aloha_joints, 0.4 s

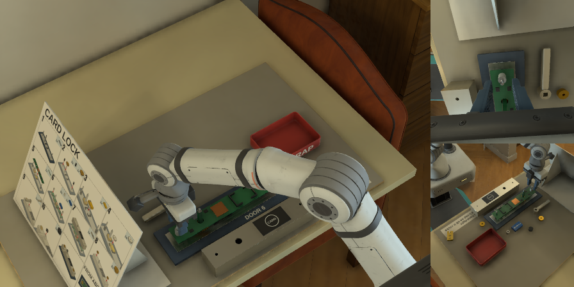R joints -35 30 89 0 61 -62, 532 325 880, 0 -1 -100, 99 12 0, 32. Torso joints 353. Camera -289 591 2261, 56 -25 -79, -45 -89 -3
[-0.605, 0.523, 1.559, -0.004, 1.064, -1.081, 0.29, 0.353]

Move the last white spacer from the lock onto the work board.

[-0.606, 0.533, 1.565, 0.000, 1.047, -1.082, 0.29, 0.353]
